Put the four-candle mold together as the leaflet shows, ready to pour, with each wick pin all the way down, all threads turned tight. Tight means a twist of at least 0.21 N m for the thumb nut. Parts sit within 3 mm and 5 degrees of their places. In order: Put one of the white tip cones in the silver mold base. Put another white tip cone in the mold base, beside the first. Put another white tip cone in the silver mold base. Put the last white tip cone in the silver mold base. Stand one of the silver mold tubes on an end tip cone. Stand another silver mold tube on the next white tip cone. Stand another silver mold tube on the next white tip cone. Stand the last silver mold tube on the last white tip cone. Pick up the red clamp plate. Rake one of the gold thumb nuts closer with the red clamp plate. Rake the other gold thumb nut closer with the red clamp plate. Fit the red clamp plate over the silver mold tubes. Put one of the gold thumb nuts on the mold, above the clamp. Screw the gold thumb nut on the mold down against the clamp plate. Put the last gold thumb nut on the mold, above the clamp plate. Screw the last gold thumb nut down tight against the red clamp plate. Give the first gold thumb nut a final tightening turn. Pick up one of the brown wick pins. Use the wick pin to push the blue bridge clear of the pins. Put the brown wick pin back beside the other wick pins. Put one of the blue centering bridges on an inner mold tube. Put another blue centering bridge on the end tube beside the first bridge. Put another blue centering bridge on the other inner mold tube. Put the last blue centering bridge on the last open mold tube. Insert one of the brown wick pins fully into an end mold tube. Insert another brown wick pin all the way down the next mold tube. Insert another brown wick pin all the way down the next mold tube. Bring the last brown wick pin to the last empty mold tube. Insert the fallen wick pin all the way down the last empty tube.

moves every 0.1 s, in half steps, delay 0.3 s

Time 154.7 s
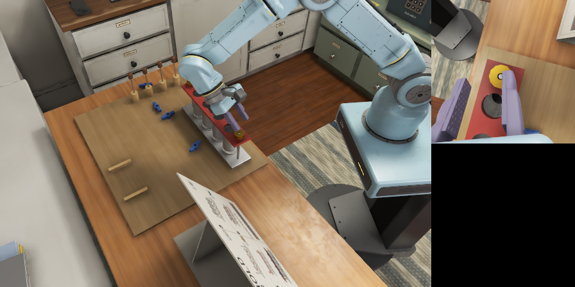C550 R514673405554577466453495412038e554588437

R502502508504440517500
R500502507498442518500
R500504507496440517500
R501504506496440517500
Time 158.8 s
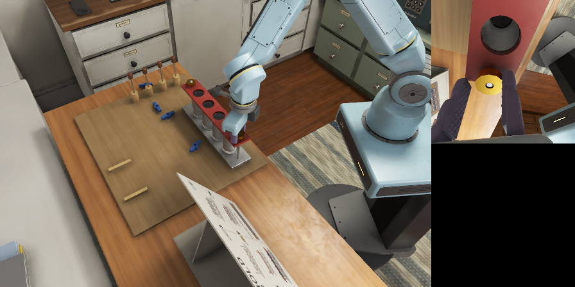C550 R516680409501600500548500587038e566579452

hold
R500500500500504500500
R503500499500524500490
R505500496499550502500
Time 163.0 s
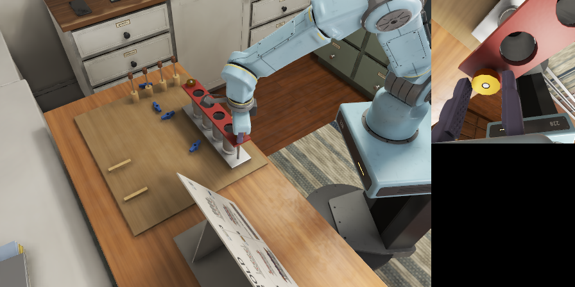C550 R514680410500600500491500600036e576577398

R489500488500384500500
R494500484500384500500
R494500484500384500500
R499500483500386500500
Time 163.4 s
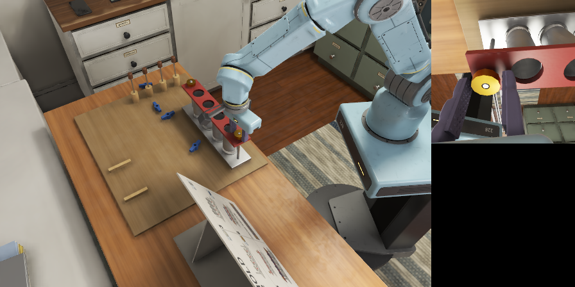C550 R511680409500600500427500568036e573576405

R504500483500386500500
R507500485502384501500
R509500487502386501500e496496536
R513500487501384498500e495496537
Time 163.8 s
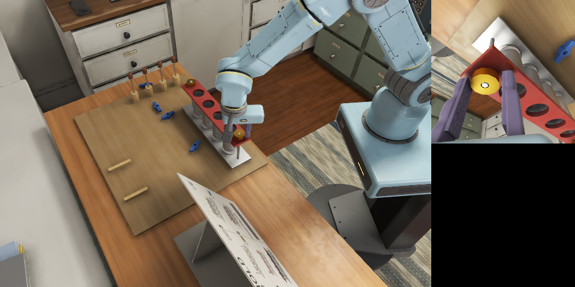C550 R510681405500600500401500486036e571575413

R515500491501384498500e496496536
R518500495500384500500
R517500499500386500500
R517500504500384500500
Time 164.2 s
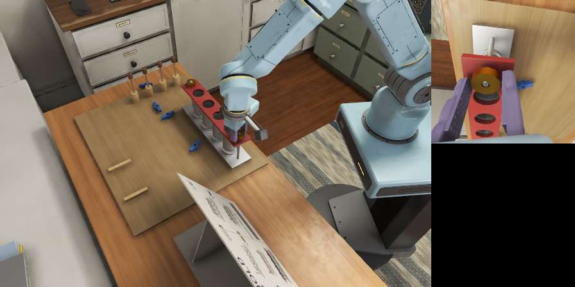C550 R512680403500600500448500414036e570574420

R516500505500384500500
R515500510502386501500
R511500512502386501500
R509500515500386500500
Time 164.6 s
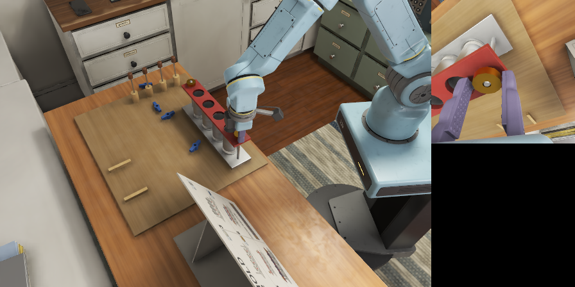C550 R516680402500600500534500406036e570573428

R505502518501388498500
R502500515501394498500
R500500514500394500500
R495500516500394500500
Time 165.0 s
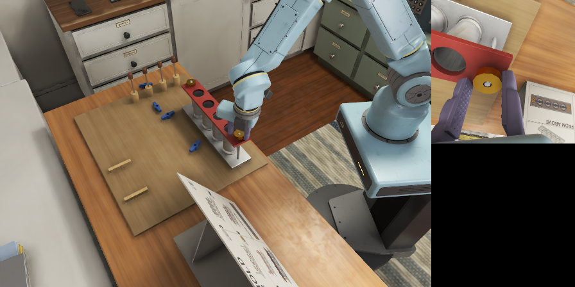C550 R518680405500600500594500467036e570573437

R493502515500394500500
R491502511500406500500
R492500509500426500500e490518534
R494500506501452498500
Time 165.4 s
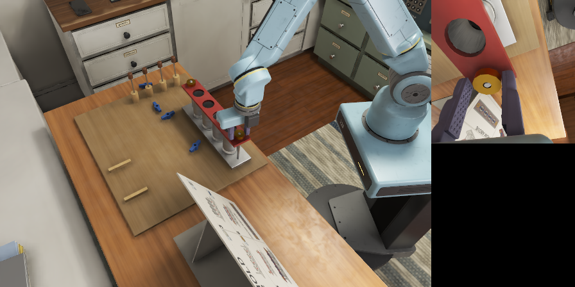C550 R518680408500600500589500546036e568576446

R496500502500480500500
hold
hold
hold
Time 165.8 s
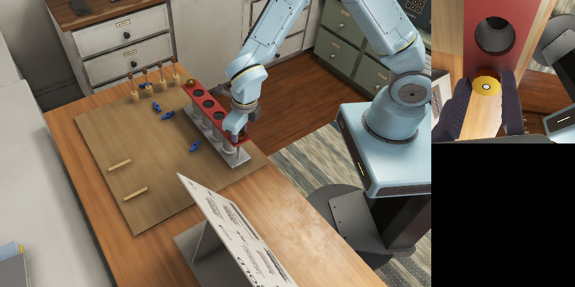C550 R517680410500600500552500585036e566579452

R497500498501474498500
R494498498501452498484
R494500498498466499500
R498500499
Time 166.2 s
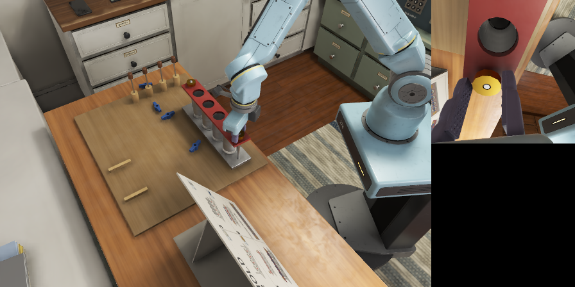C550 R516680410500600500546500589036e566579453

R500500500500498500500
hold
hold
R502500501500504500500
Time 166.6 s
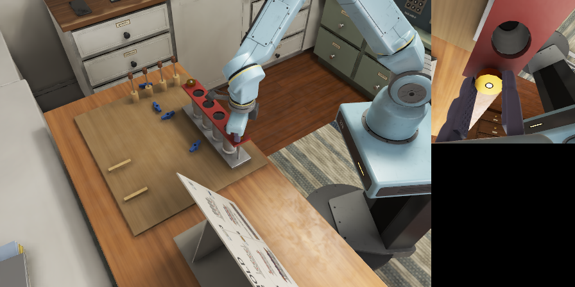C550 R515680410500600500527500596029e565581454

R503500499500526500500
R507500497500550500500
R509500494500576500500
R510500492500596500500
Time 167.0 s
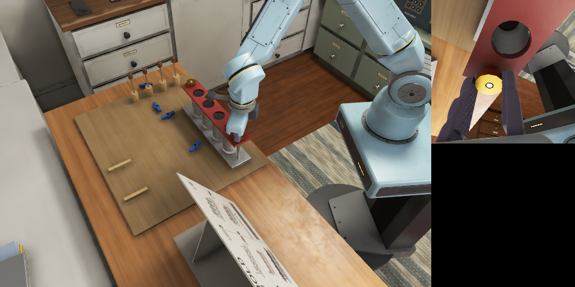C550 R515680410500600500530500595029e565581454

R506500490500604500500
R506500487500606500500
R503500488500608500500
R500500486500608500500
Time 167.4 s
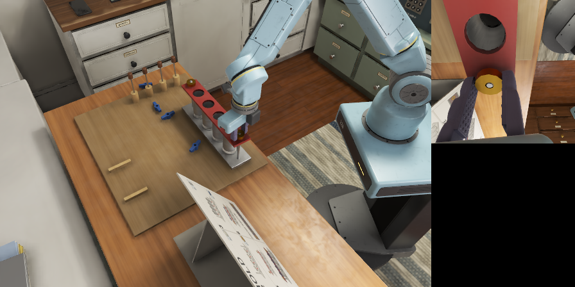C550 R517680409500600500579500561029e567577449

R497500486500610500500
R493500486499610502500
R490500489499612502500
R488500490500612500500e501498465
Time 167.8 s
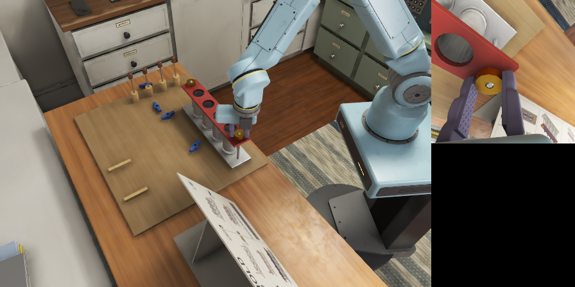C550 R518680406501600500600499493029e569574440

R485500493500614500500e500500467
R483500496500616500500e501500465
R482500498500618500500
R482500503500616500500
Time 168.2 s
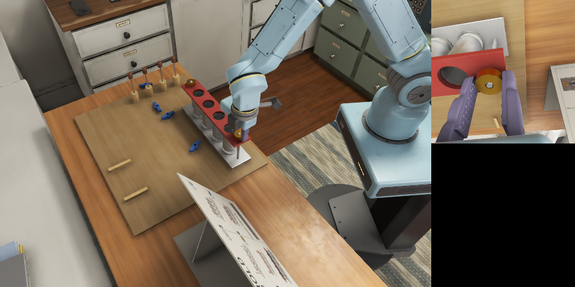C550 R517680403501600500560499420029e570573431

R482500505500616500500
R485500509500616500500
R487500513500616500500
R489500514502616501500
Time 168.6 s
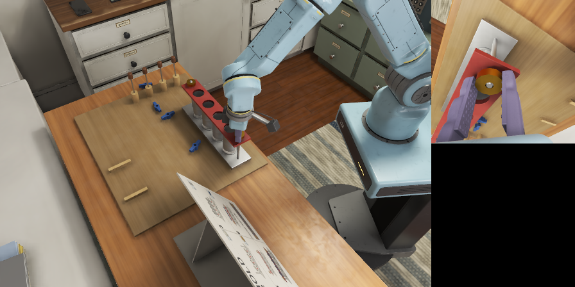C550 R514681403501600500465500406029e570574423

R492500516500614500500
R496500517500614500500
R499500516500616500500
R504500517500616500500
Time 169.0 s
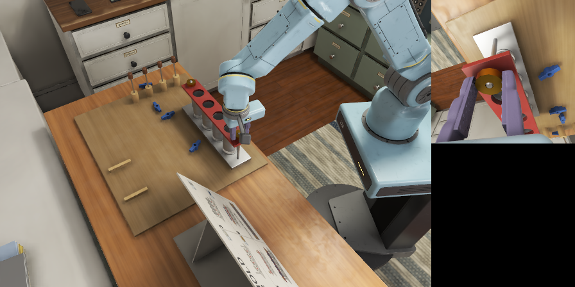C550 R511681405501600500405501467029e571574415

R506500516500616500500e509504468
R509500513500618500500e510504466
R511500509500604500500e510506466
R508500505500580500500e508506472
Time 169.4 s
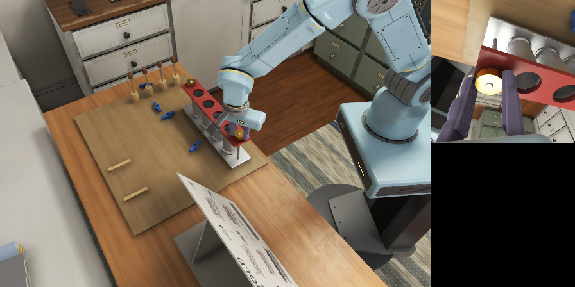C550 R512681408500600500415500552029e573575408

R506500506500552500510
R503500507500524500507
R498500506500494500500
R494500501500464500500
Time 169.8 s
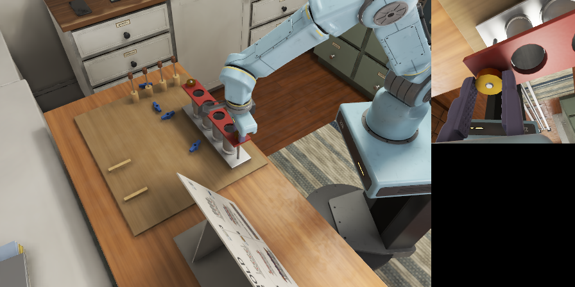C550 R513681409500600500469500595029e575576401

R490500496500436500500
R488500492501408498500
R489500488501392498500
R490500486500386500500
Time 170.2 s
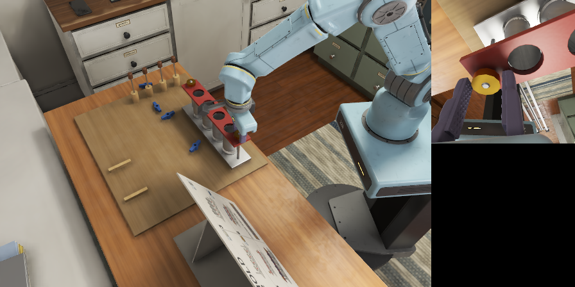C550 R513681410500600500457500590036e575576402

R493500486500384500500
R496500483500384500500
R502500482500384500500
R505500484500386500500
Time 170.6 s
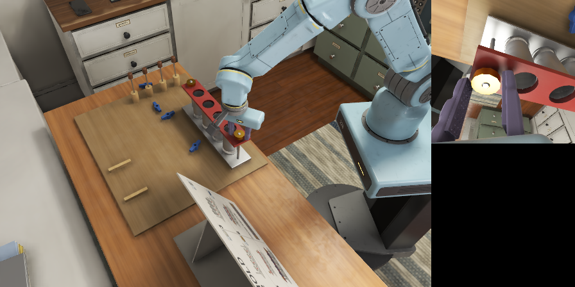C550 R510681408500600500405500530036e572576409

R507500485500386500500
R511500486500386500500
R514500490500386500500e497494538
R516500494500386500500e499496539
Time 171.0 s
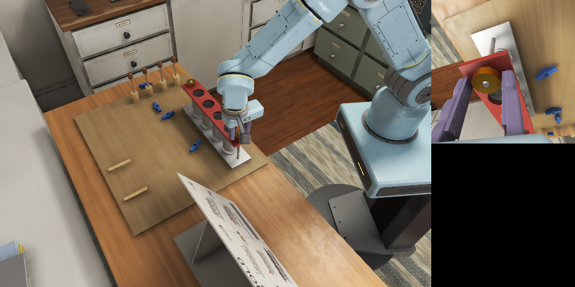C550 R511681404500600500417500445036e571575416

R515500498500386500500e500496538
R519500500502384501500e501496536
R517500504502384501500
R516500508500386500500
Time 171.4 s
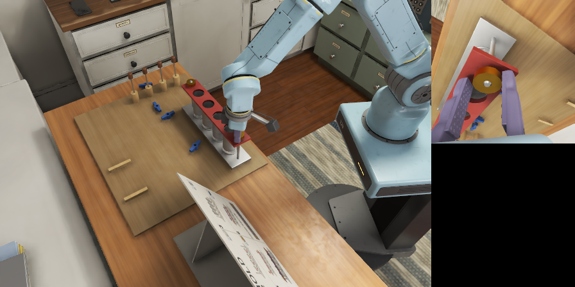C550 R514681402500600500478500402036e570574424

R514500511500386500500
R510500514500388500500
R507502514501390498500
R504502517501390498500
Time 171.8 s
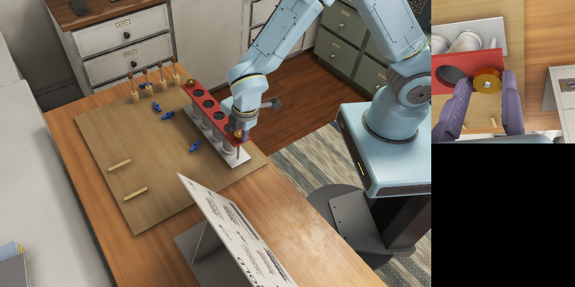C550 R517681403500600500562500422036e570573432

R501500517500392500500
R498500515500392500500
R494500513500394500500
R491500513500396500500
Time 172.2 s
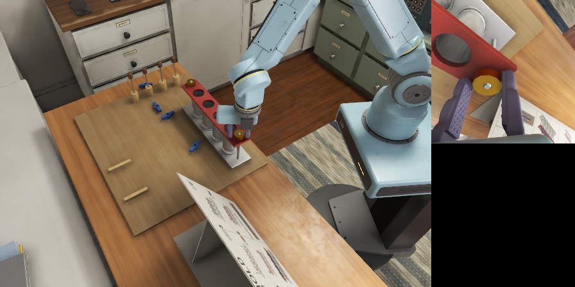C550 R519681406501600500600499495036e569574441

R490500512500398500500
R490502508500412500500
R490500505500432500500
R493500503501460498500e490514520
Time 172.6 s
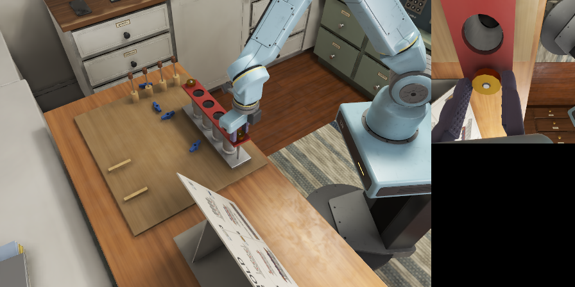C550 R517680410500600500565500576036e567577449

hold
hold
hold
R498500496499494502500
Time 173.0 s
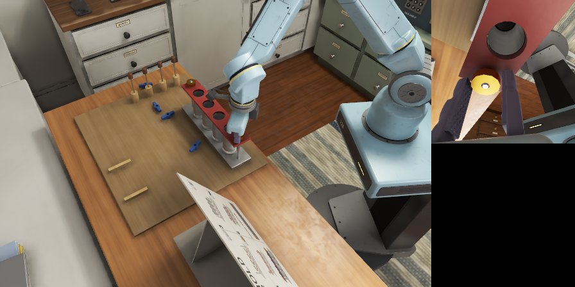C550 R516681411500600500527499596036e565580455

R497500493499490502484
R499500494500492500500
hold
hold
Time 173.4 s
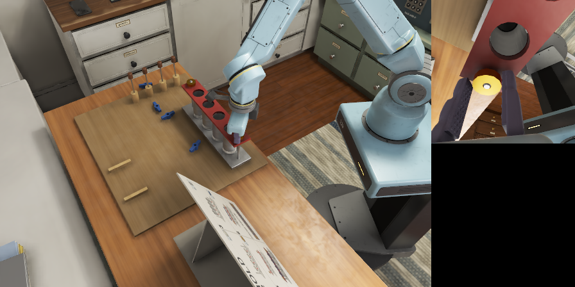C550 R515681410500600500525500597036e565581455

hold
hold
R500500500500504500500
R503500499500524500500
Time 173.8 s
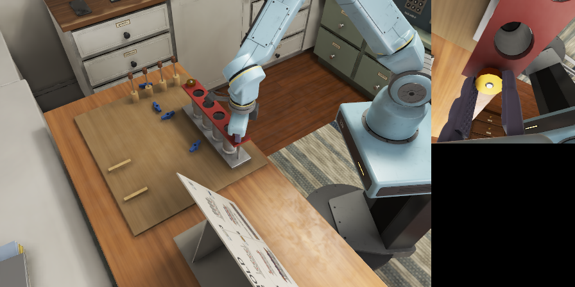C550 R515681410500600500522500598028e564581455

R504500498500548500500
R508500495498574499500
R509500494500592500500
R508500491500604500500
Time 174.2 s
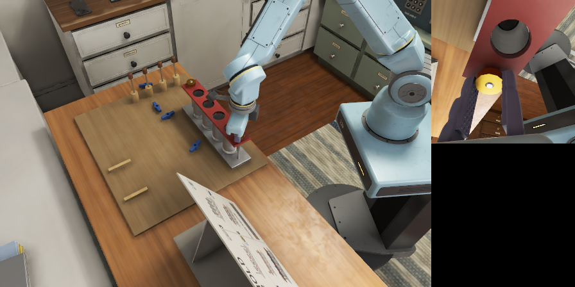C550 R516681410500600500529500596028e565581454

R505500489499608502500
R503500488500606500490
R501500487500606500500
R497498486500608500500
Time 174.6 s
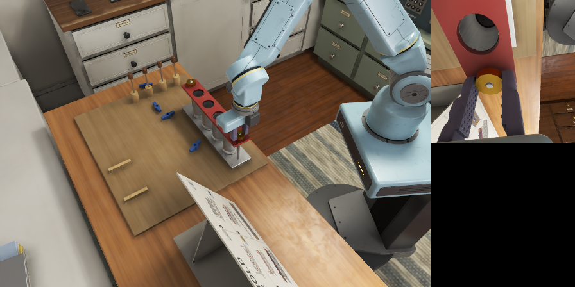C550 R517681408500600500582500557028e567577448

R494498487500610500500
R491498487499614502500
R490498489499614502500
R487498491500612500500
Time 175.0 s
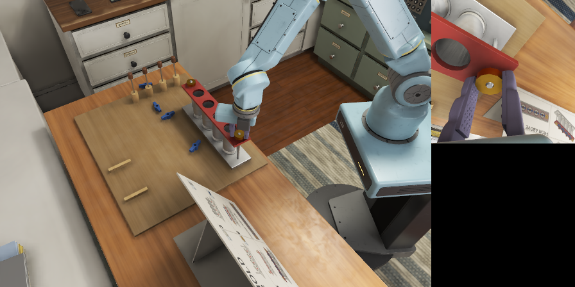C550 R518681405501600500598499480028e569574439

R485498493500612500500
R485498498500612500500
R487498499500614500500e502502471
R486498500500612500500
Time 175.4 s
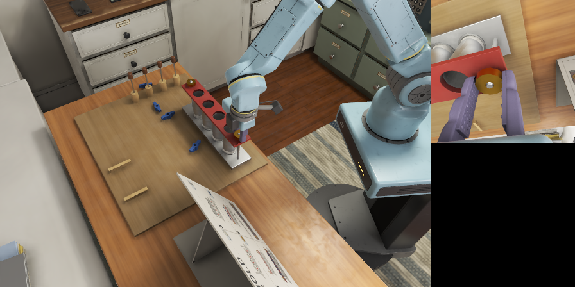C550 R516681403500600500548500412027e570573430

R486498503500612500500
R488498507499610502500
R490498508499612502500
R492498509499612502500
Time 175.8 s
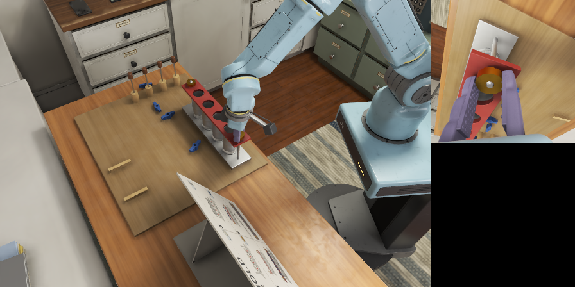C550 R513681403500600500464500407027e570574423

R494498510499612502500
R497498512499612502500
R500498512499612502500
R502498511499614502500
